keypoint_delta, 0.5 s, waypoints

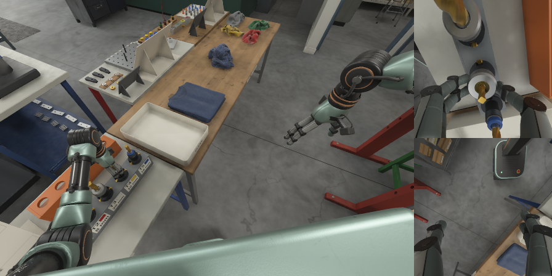R 337 455 326, 0 100 0, -99 0 -16, 126, tips 0 -75 146, 12 74 147, -12 74 147. L -407 707 326, 0 100 0, -70 0 71, 41, tips 0 29 145, 12 -30 146, -12 -28 146. Base. Camera 875, 0 82 57, 100 0 0

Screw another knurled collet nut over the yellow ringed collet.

R500500500i500500500m500500500 L502502499516500521483499478t500504500i500496500m500495500 B500500500
